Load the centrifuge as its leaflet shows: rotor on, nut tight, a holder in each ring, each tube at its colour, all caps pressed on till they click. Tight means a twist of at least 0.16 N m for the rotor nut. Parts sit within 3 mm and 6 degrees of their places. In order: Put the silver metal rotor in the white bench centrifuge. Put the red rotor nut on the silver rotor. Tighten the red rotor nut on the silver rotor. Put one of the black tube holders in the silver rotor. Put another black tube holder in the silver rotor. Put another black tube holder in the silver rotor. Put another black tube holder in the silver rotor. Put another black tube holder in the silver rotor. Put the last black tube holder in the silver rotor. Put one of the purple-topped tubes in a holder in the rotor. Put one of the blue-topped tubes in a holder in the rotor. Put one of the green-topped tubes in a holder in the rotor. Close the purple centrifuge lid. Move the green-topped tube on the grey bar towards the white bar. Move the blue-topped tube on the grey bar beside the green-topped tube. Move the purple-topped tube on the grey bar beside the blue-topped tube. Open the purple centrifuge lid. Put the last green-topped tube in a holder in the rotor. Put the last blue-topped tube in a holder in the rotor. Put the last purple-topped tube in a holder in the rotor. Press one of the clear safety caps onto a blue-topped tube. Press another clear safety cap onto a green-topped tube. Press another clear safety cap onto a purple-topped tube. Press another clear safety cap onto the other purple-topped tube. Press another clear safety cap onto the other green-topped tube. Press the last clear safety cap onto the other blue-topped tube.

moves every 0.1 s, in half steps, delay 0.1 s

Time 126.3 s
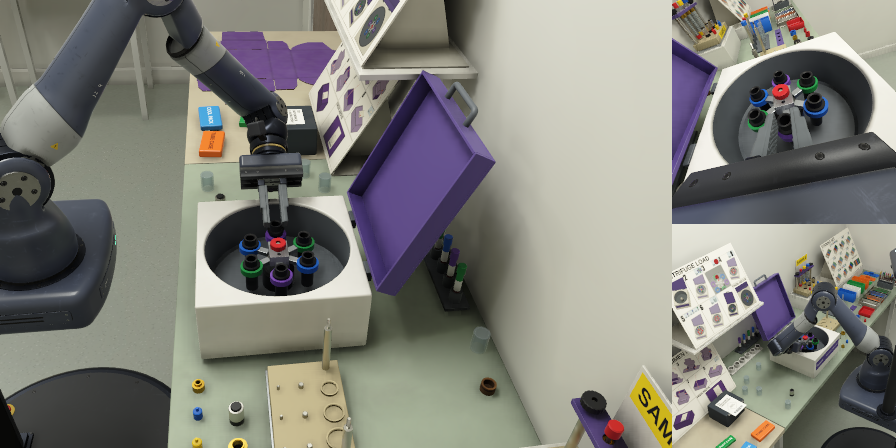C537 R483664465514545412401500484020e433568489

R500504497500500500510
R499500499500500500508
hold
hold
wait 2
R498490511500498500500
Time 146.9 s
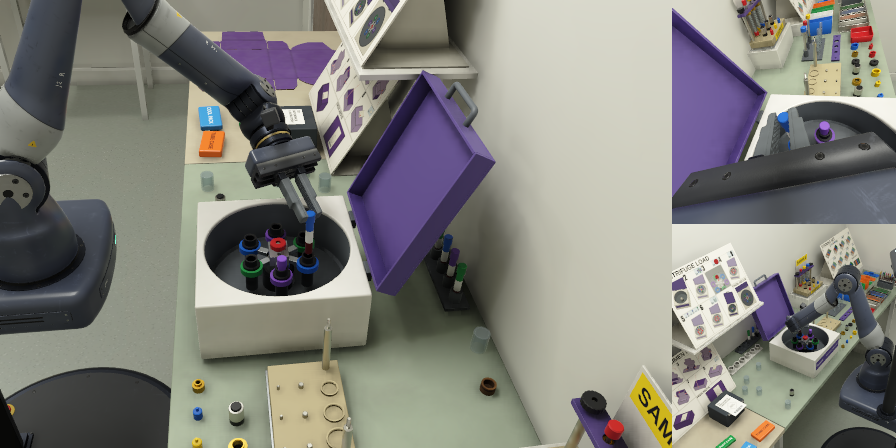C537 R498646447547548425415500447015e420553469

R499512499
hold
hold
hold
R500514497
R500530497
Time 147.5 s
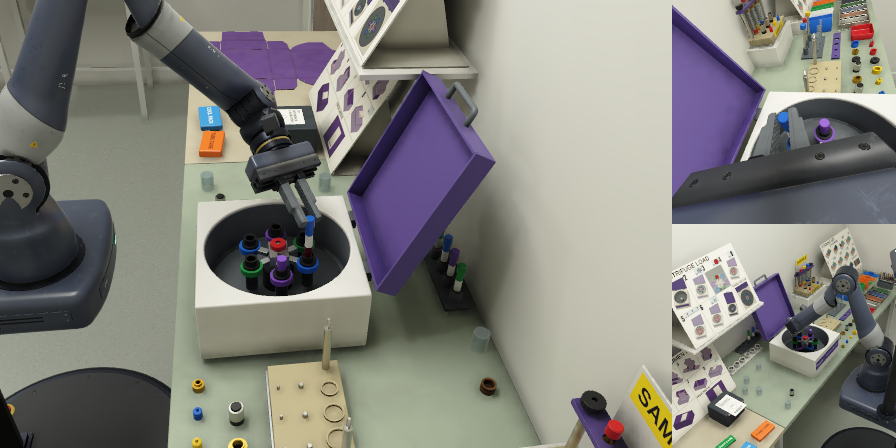C537 R498648447547548425415500447015e422554470

R499536499
R499536499
R499536499
R499534499
R499524499
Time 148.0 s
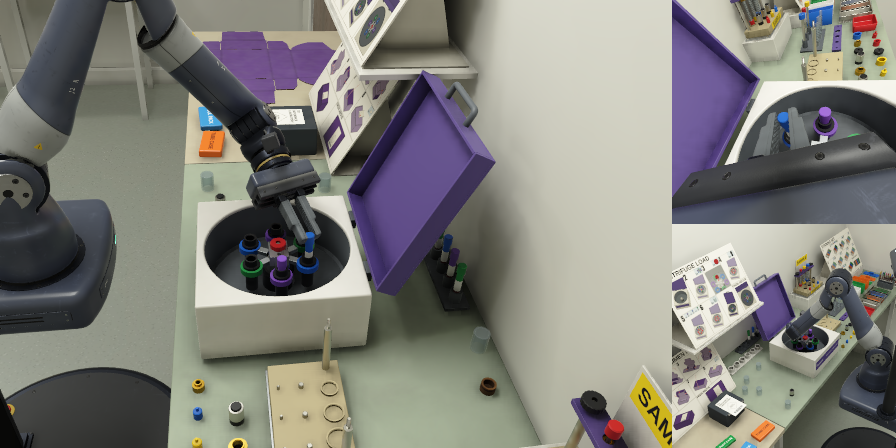C537 R498657447546547425415500447015e428558473

R499516499
R499508499
R499504499500500500510
R499502499500500500508
hold
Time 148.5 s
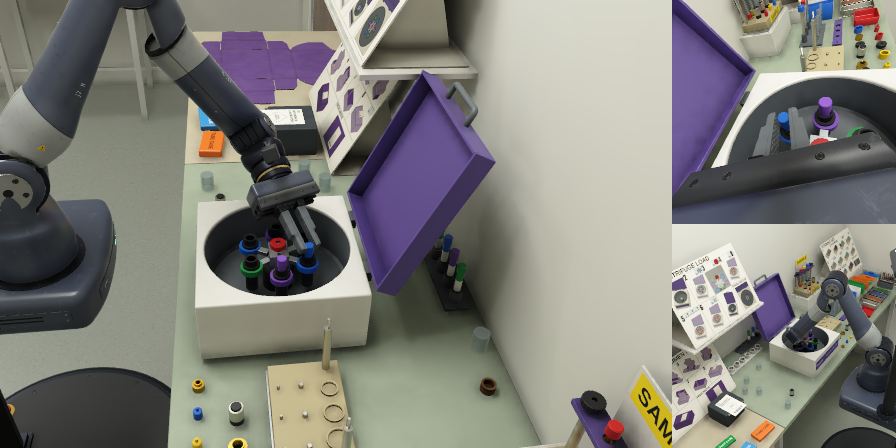C537 R498661447547547425415500447020e431560474

hold
hold
hold
hold
R491490510
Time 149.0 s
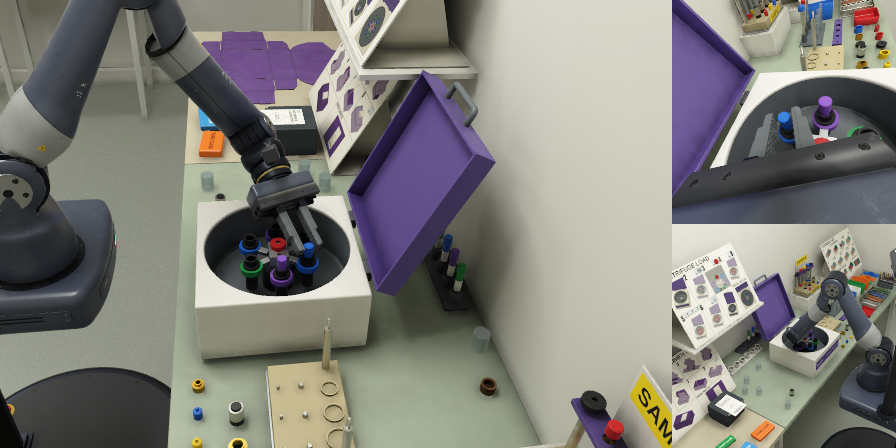C537 R498662447547547425415500447023e431560474

R482480529499500499505
R474468558
R473458583499500499500
R488460602497500497500
R509468611496500496500
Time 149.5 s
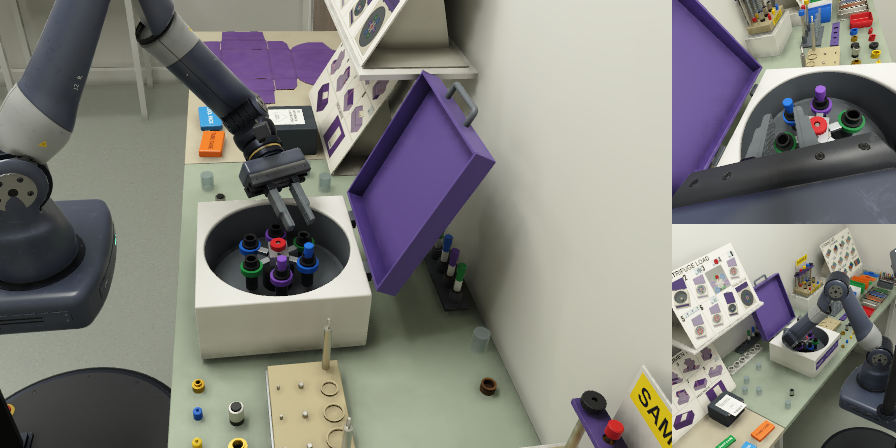C537 R493655459547546425415500447028e425558479

R536482612494500497500
R559494605496500499500
R578508593497500497500
R590516582496500496500
R598522573494500495500
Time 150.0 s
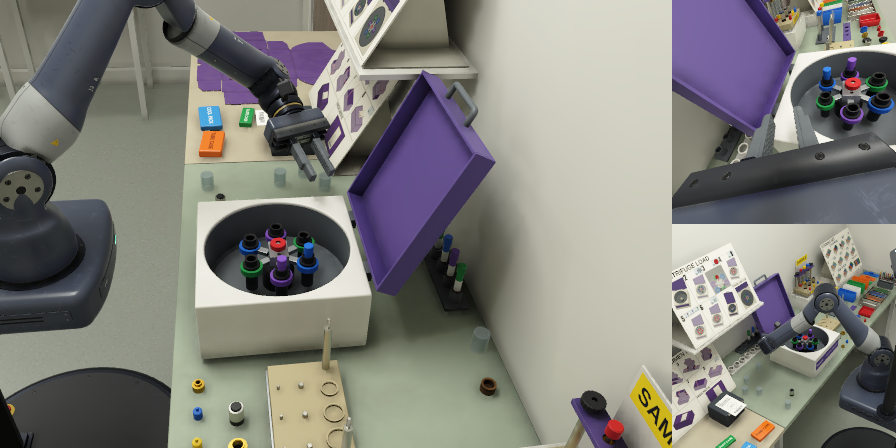C537 R505651489548542423415500447028e429569494

R601526562494498495500
R607532543496498496500
R613538522496498496500
R614544491496498496500
R609546464496498496500
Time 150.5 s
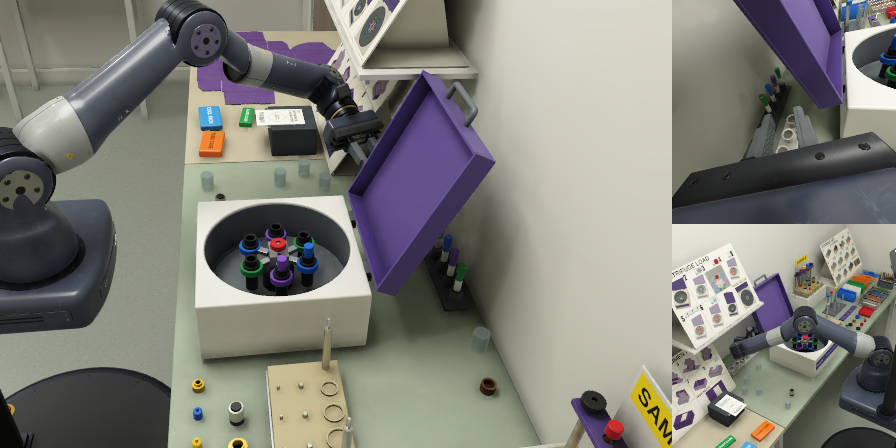C537 R533660504549537421415500448028e446597504

R589540444
R568532435497498497500
R544522446
R525512463
R509504481
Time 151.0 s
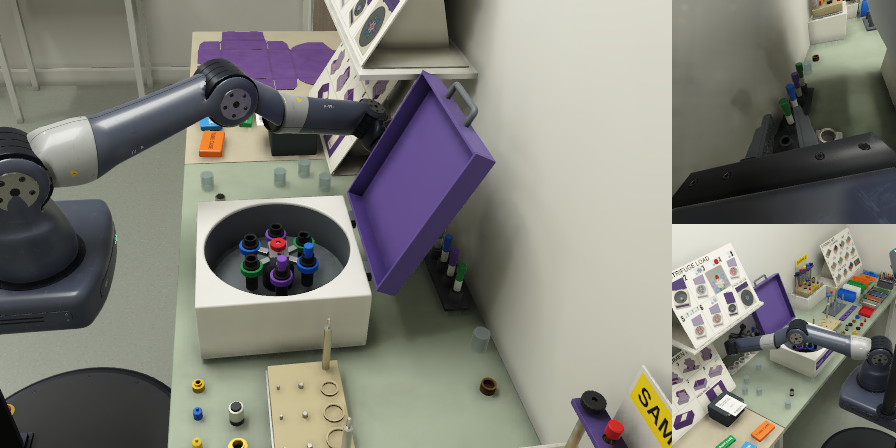C537 R555670491549533420415500447028e457619499

R502500491
hold
hold
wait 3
R497498497
hold
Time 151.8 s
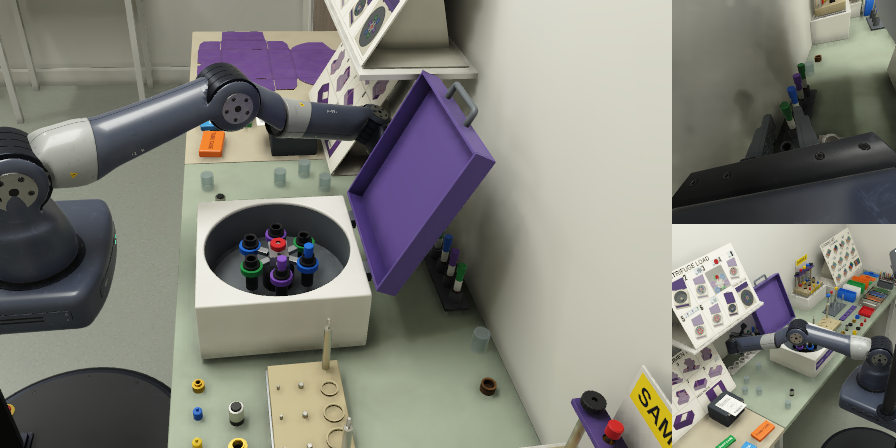C537 R556671489550533420415500447028e458619497

hold
hold
R501500493
R504502487
R510504477
R514508472
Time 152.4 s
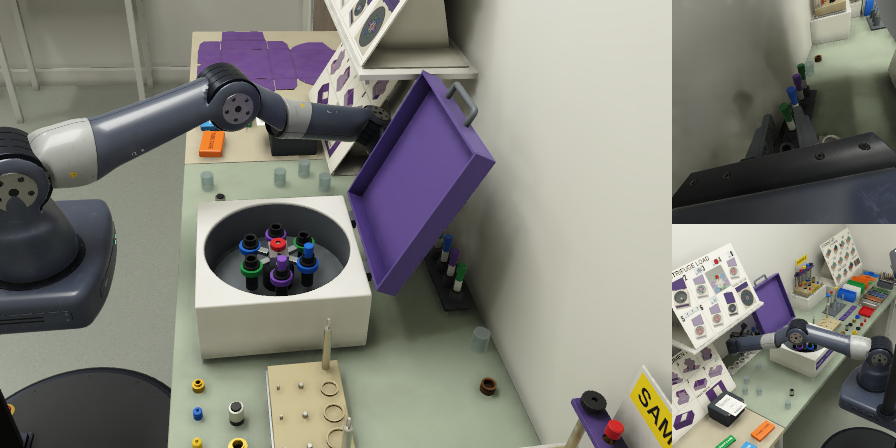C537 R556671488550533420415500447028e459619497

R516510471501500499500
R513508474
R508506480
R506502487
R503500494
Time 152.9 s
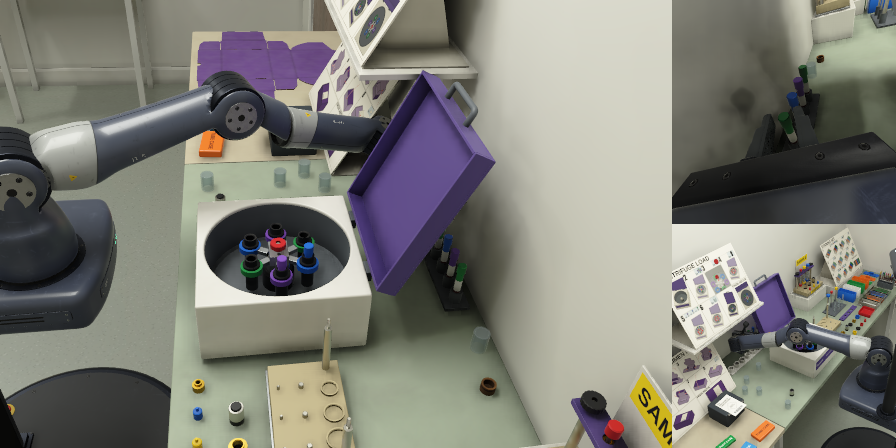C537 R560674482550533420415500447028e461622493

hold
hold
hold
R499498499500500500482
hold
R498498496
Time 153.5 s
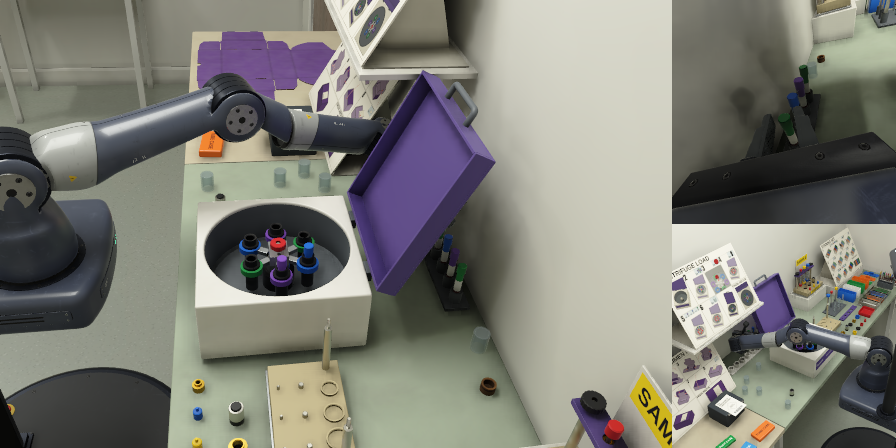C537 R561674481550533420415500447024e461622493

hold
hold
R499498499
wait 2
R499482499
R499466499
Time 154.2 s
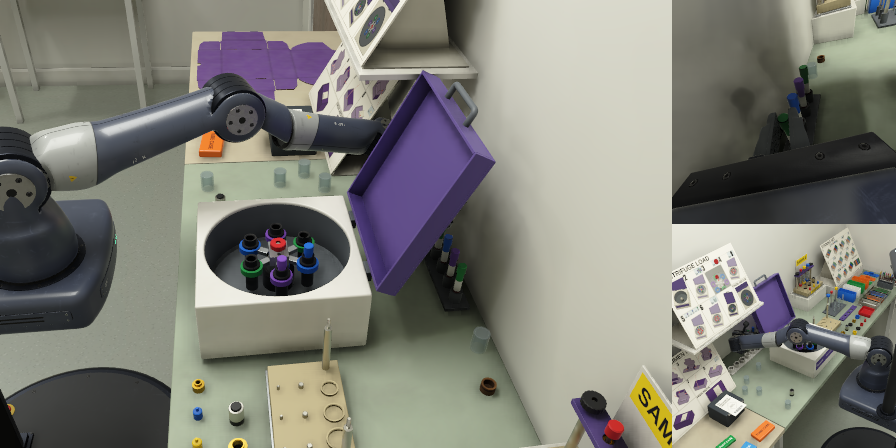C537 R561674481550533420415500447015e461622493

R494452500
R487448505500502500500
R466460523500506500500
R441482544500508500500
R423500560500510500500
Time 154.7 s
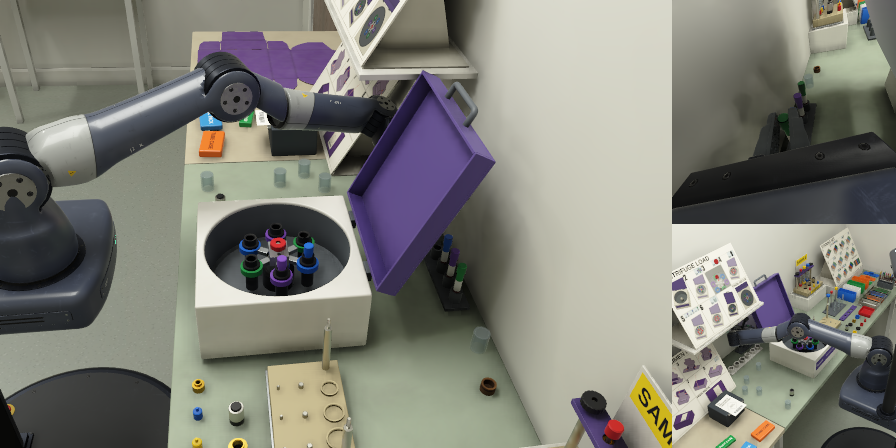C537 R556663485548533419414500449015e459613494

R410510566500512500500
R399506560500514500500
R393494546500516500500
R389474523500518500500
R386460504500520500500
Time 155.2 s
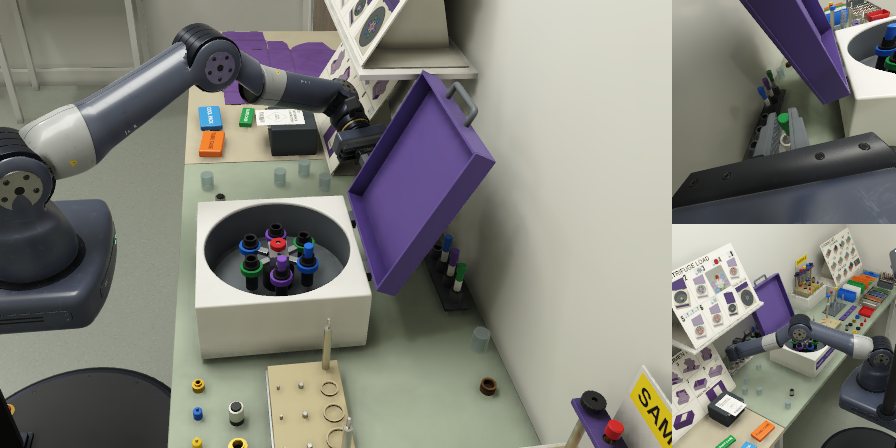C537 R530663501538533414409500459015e449605505

R387446484501520501500
R395438469501520501500
R402434459500522500500
R404434453500522500500
R408434443500520500500
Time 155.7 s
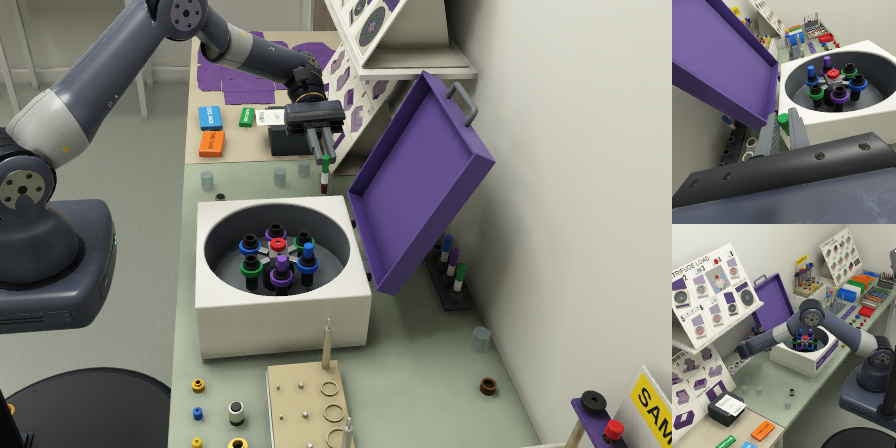C537 R501648495523533408403501476015e437583503

R413438435500520500500
R421446420500518500500
R429458408500518500500
R444474395500516500500
R461488386501514501500
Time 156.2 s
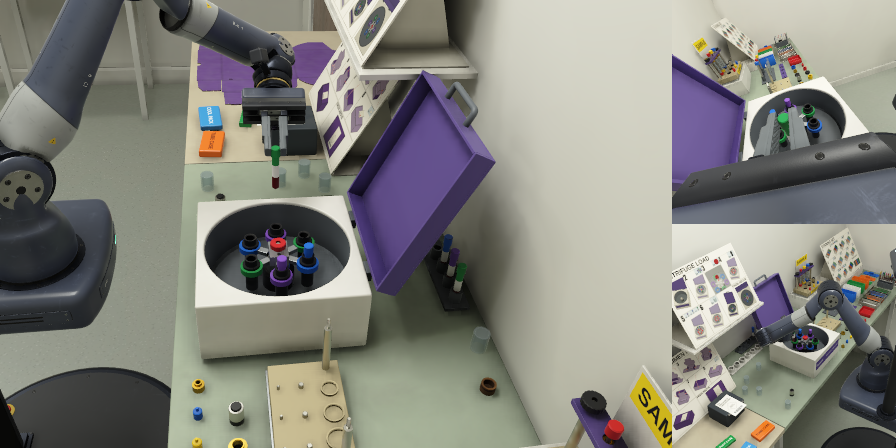C537 R480634475508533406400501492015e425563490

R475502379501512501500
R482516383500510500500
R488530403
R492540425500502500500
R495538458
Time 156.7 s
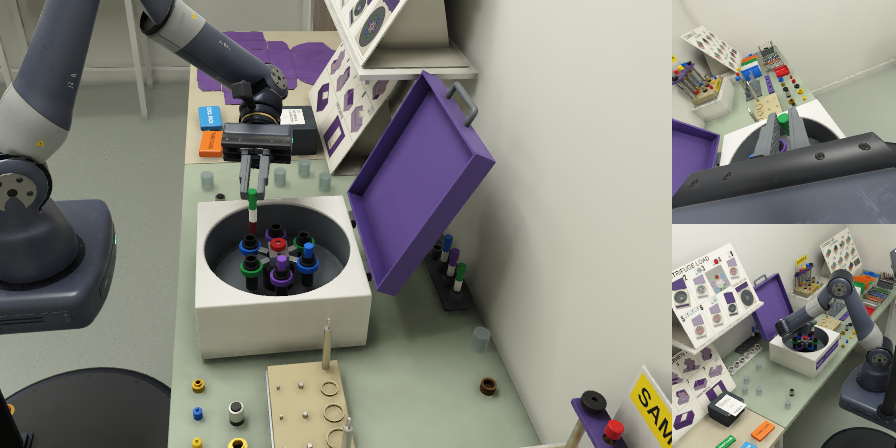C537 R474638446500533406400500500015e423556476

R498530482
R500516494
hold
hold
R497504500
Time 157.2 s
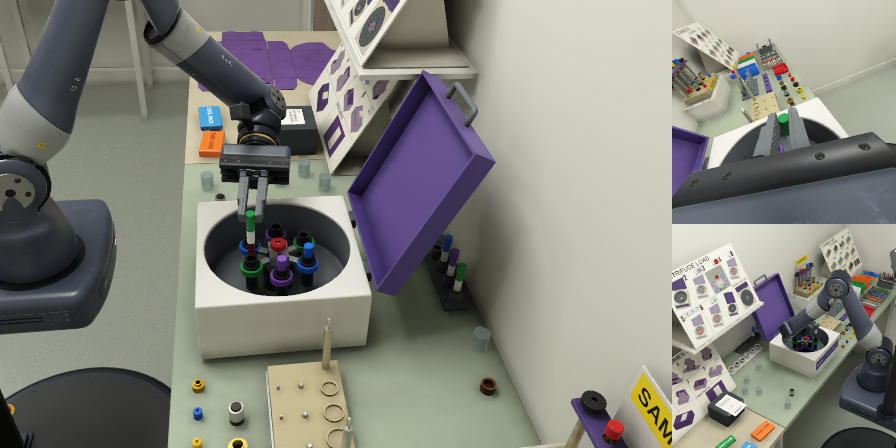C537 R474644443500533406400500500015e427558475

R497508500
R499510499
R499510499
R499512499
R499510499
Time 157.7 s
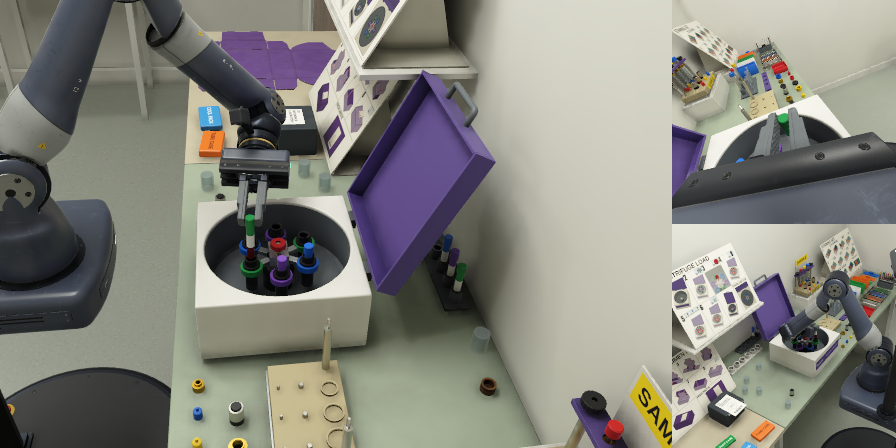C537 R474646443500533406400500500015e428559476

R499506499
hold
hold
hold
R499514499
R500530497
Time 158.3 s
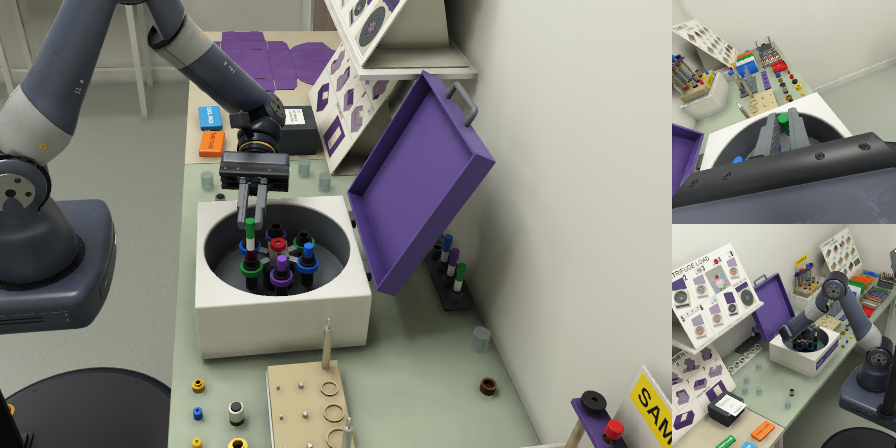C537 R474648443500533406400500500015e429560476

R500536497
R497534497
R497534497
R499534499
R499526499
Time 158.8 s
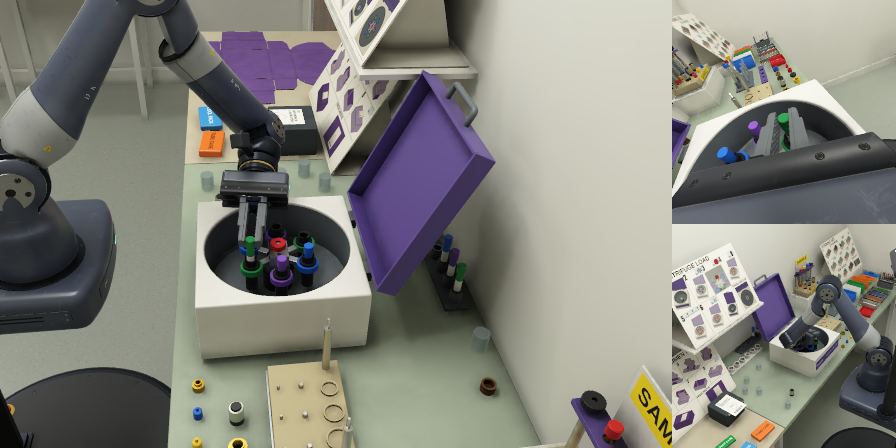C537 R474658442500533406400500501015e434564479

R499516499
R499510499
R500504497500500500510
R499500499500500500508
hold
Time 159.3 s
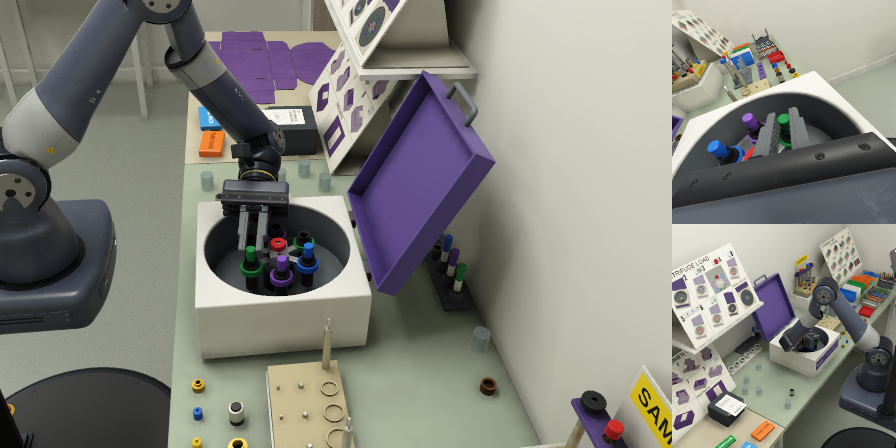C537 R474661442500533406400500500021e437567480

hold
hold
hold
hold
hold
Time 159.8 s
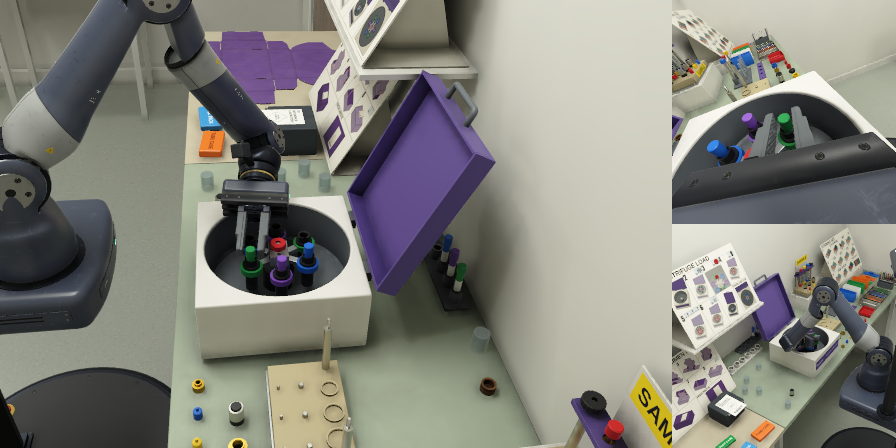C537 R474661443500533406400500500023e437567480

R501494511503500500500
R503486527506498500500
R515468546513494498500
R531452555520490496500
R550438546527486495500
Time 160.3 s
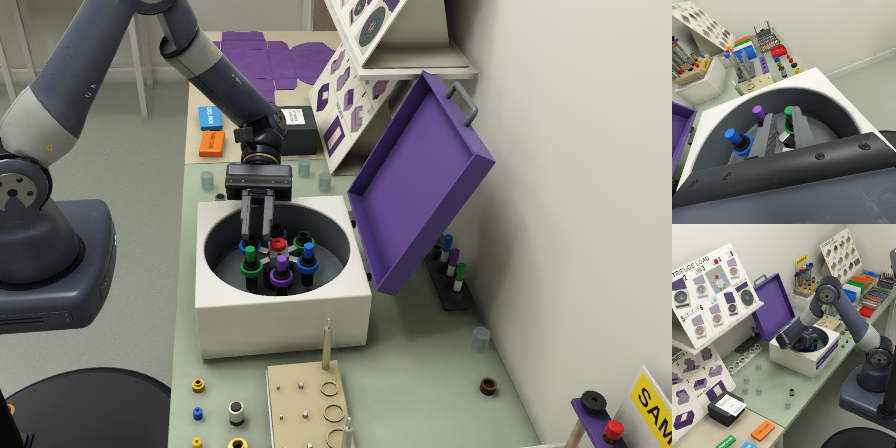C537 R476656450503540408400501497023e433565481

R569430528532482494500
R579426515536482493500
R581428509539482490500
R582428508542482490500
R582428505543484491500
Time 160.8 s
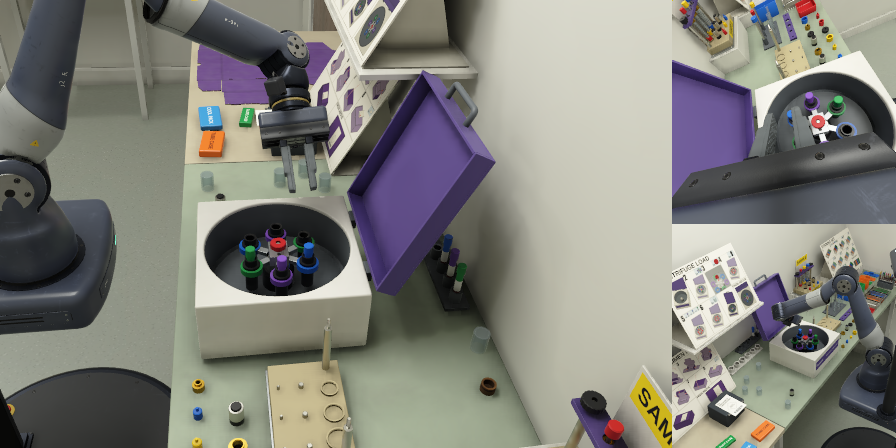C537 R496637457520566428402512483023e420553471

R584426506546484491500
R584426506545484489500
R582426508545486489500
R582426508546488488500
R585424507545488487500
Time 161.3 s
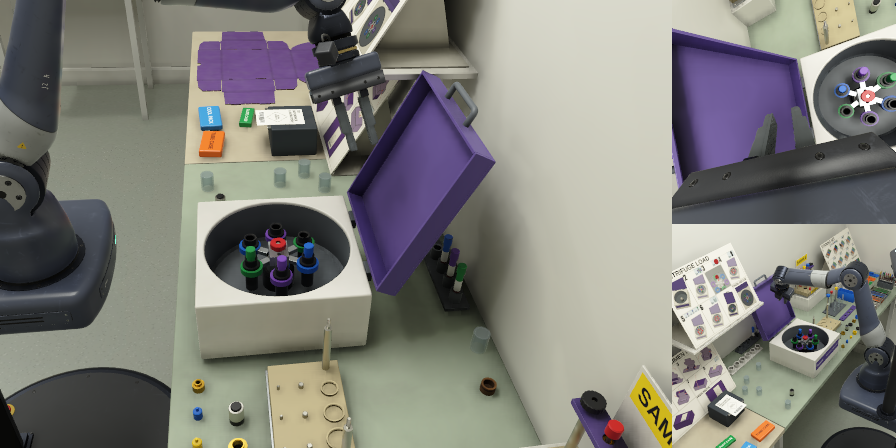C537 R520617459535587465407529479023e417550461

R587426506541490488500
R585426507538492488500
R582428508533492487500
R573440507526494489500
R563458506520498493500
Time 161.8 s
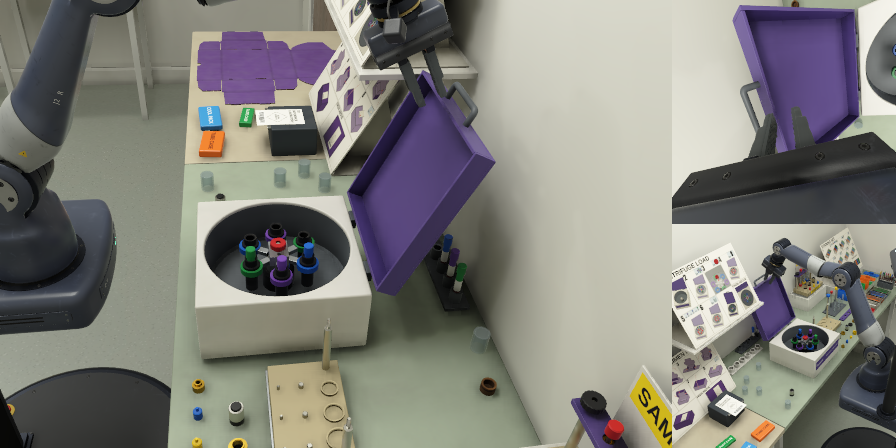C537 R543597461547588500413546484023e430556456

R543482504511500497500
R523502502506500500500
R507504501
hold
hold
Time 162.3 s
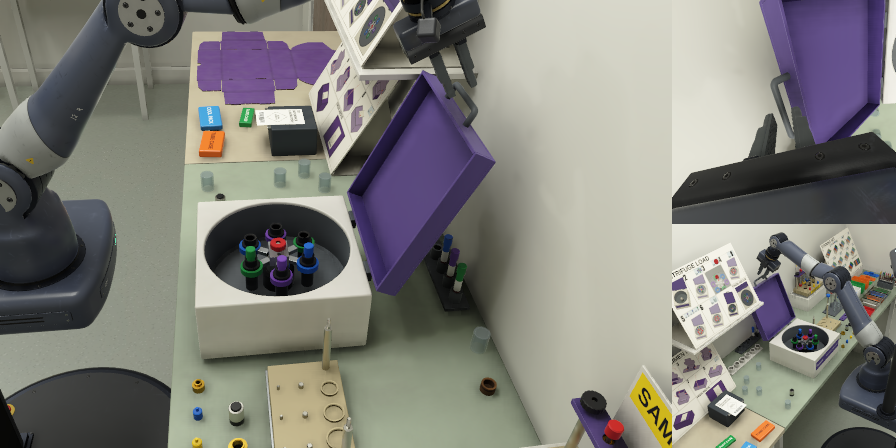C537 R551594462548588507413548487023e442565455

R499498499
hold
hold
R506506503
R513516506501500499500
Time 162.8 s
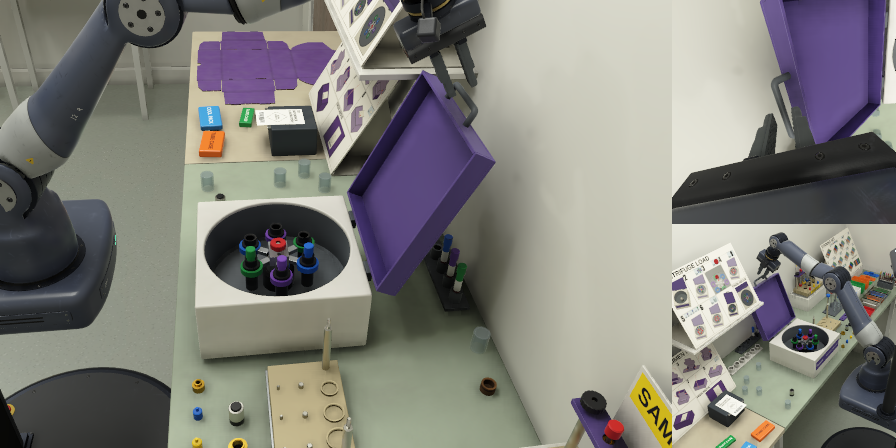C537 R552594462548588507413548487023e442566455

R513522506
R510518504
R507516501
R506514500
R503510500
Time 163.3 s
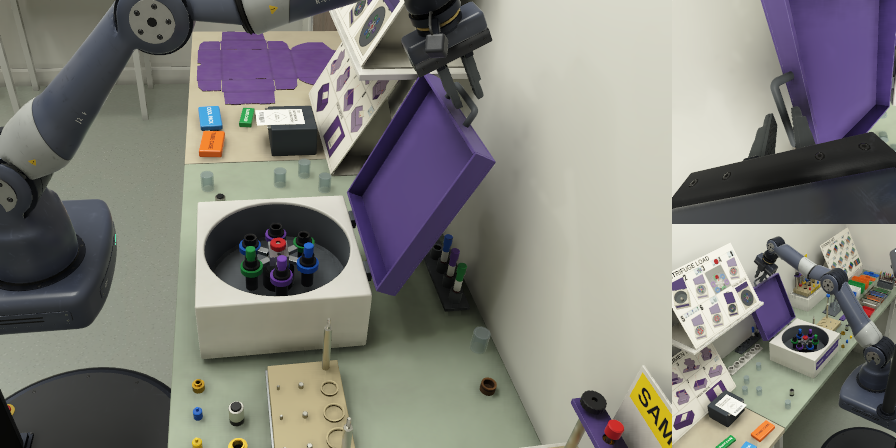C537 R555600463548587508414549488023e444568455

hold
R499500499
hold
R497500497500500500484
R496498499
hold
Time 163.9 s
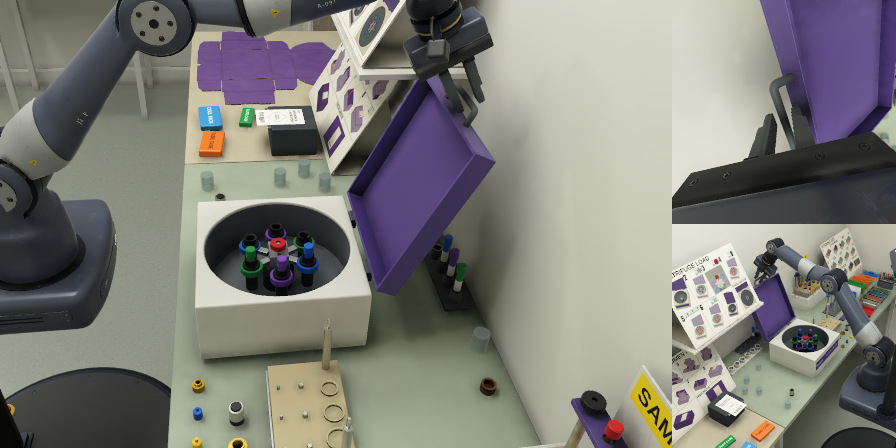C537 R556601463548587508414549488020e445568455

hold
R500496500
hold
R500496500499500499497
R500496500499500499497
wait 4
R489490498500500500500
R474484496
R447474493499500501500
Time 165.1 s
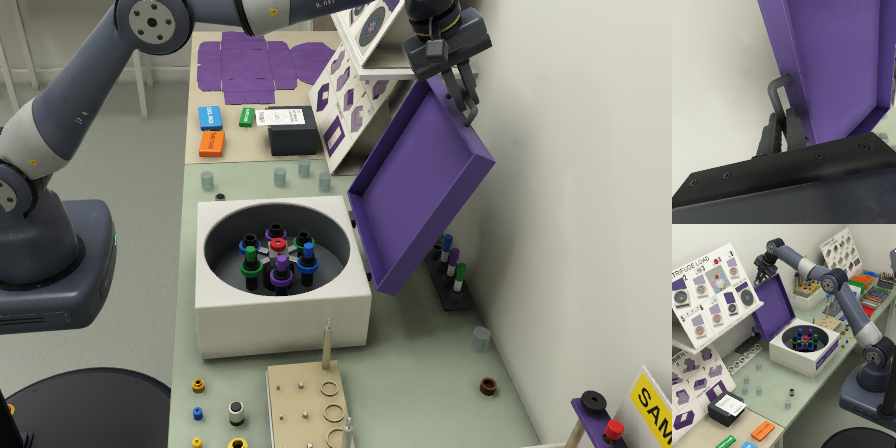C537 R555601463548587507413548488010e444568455

R424466488499500504500
R407468486
R399472483500498506500
R394480482499500507500
R394490482499500507500
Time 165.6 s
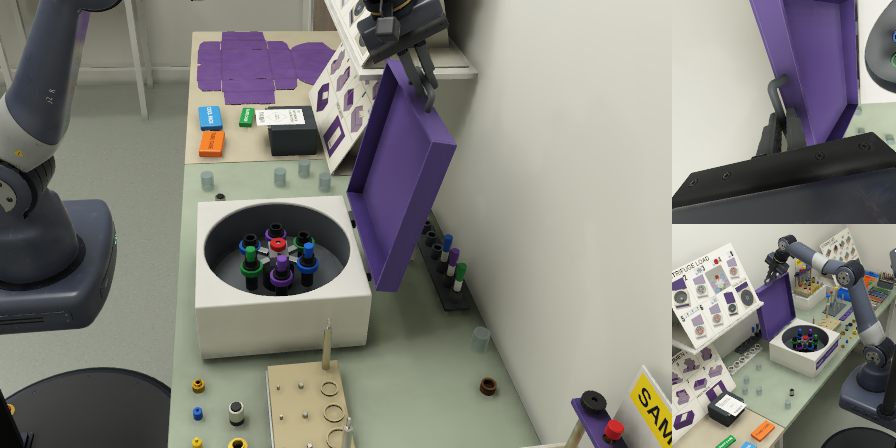C537 R536594460546588507413547487010e424553453

R394498482499500507500
R397506482499500507500
R397514482498500509500
R397520482499500507500
R403528482499500507500
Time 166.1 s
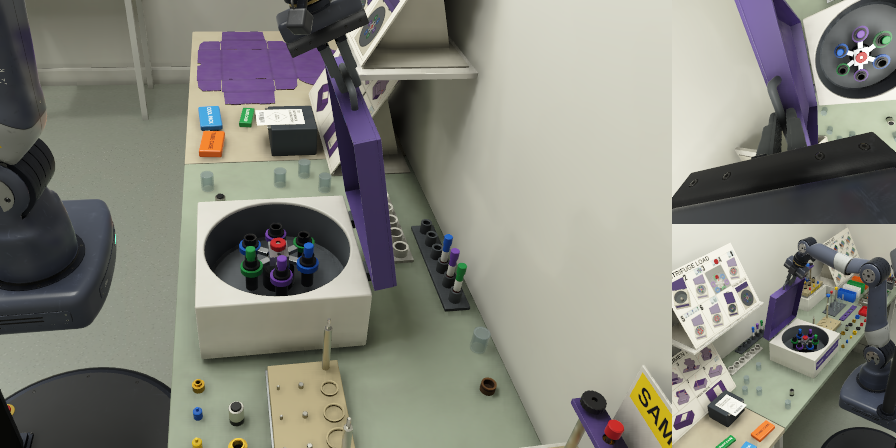C537 R507593456542591506410542487010e398543452

R403534482499500507500
R407540483499500507500
R410546483499500507500
R414554484499500507500
R417558484499500507500
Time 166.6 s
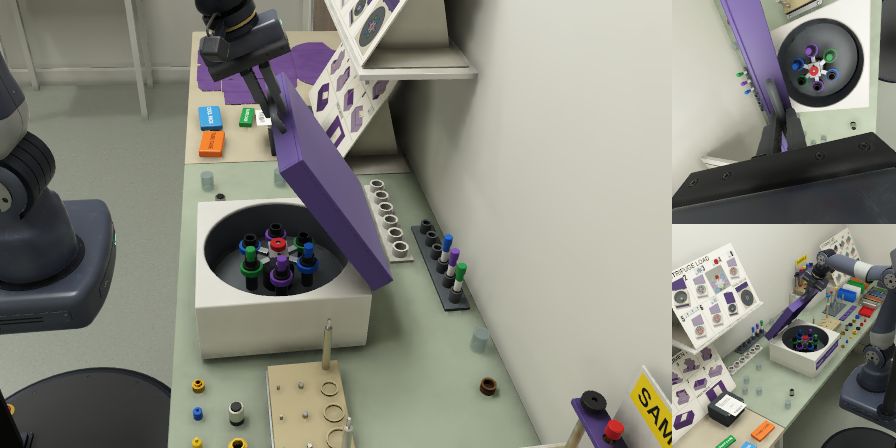C537 R481603452538592506409538486010e375542452

R424564485
R427570485500502506500
R434574486499502507500
R441578487500502508500
R446584488
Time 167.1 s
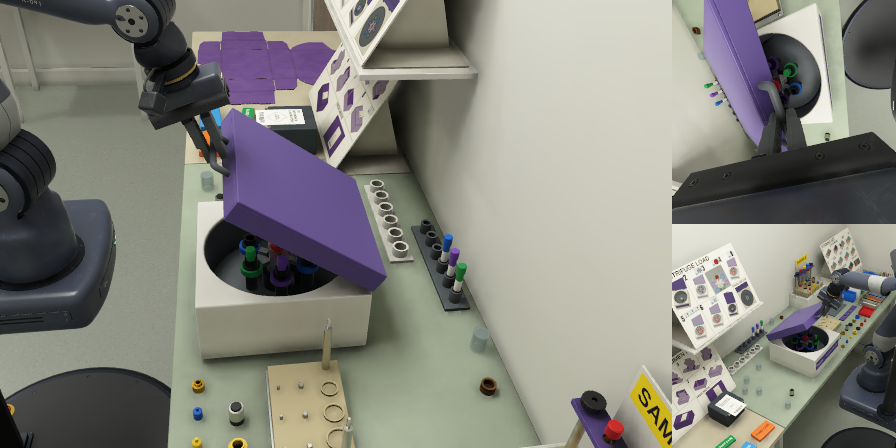C537 R461622449534594505407534486010e360544454

R453586489500502506500
R460590491500502508500
R467590492
R474584493500502506500
R481574494500502506500
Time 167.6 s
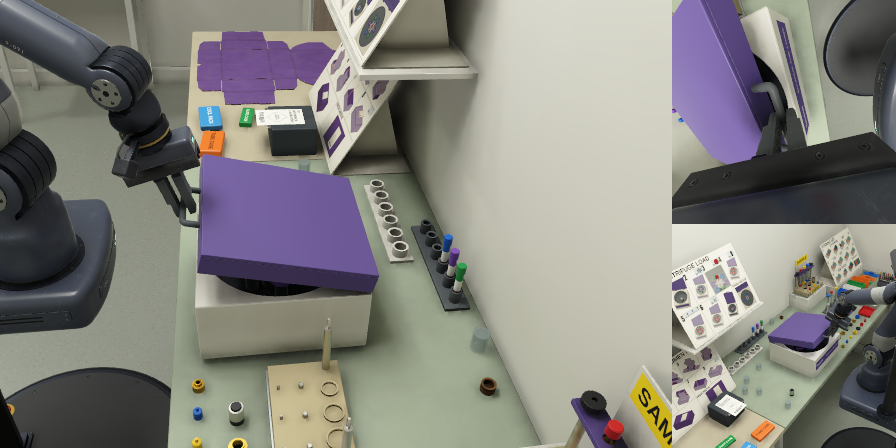C537 R449647447530595504406530485010e362544454

R488552495500502506500
R491530495
R494514497502502504500
R496508496
R496504496
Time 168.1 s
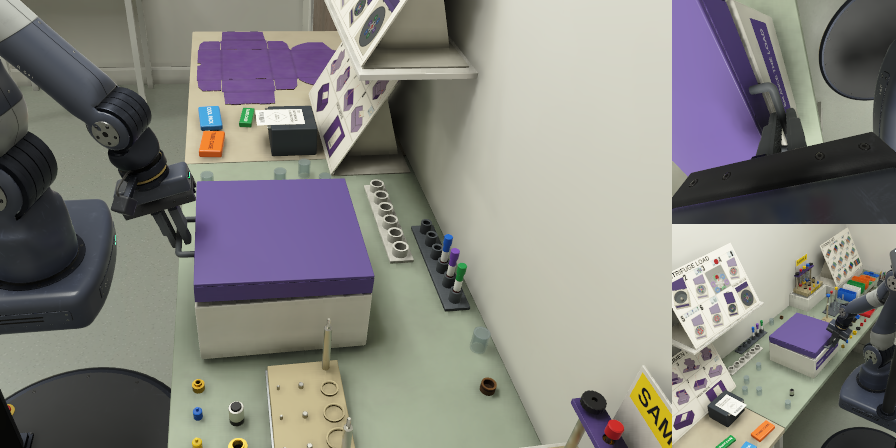C537 R446660447528596504405528485010e373542453

R496504496
R496504496
R496504496
R496504496
R496504496
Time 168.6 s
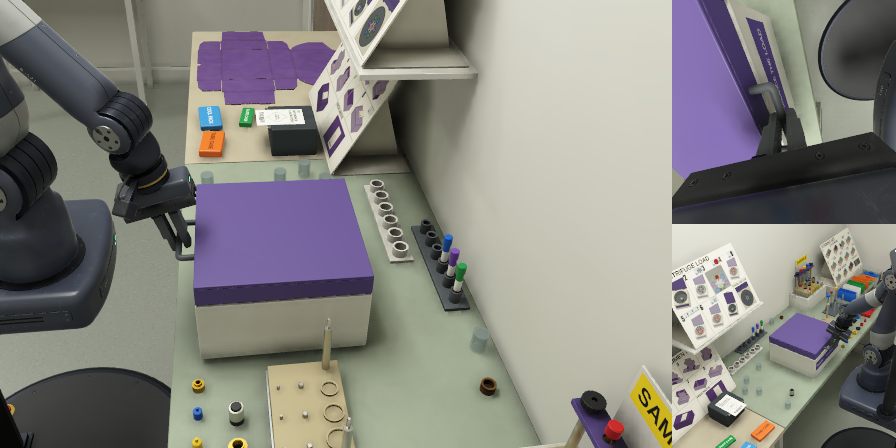C537 R446662447527596504405528485010e374542453

hold
hold
R493502496500502503510
R491500495500502503508
R496496496
R499494499
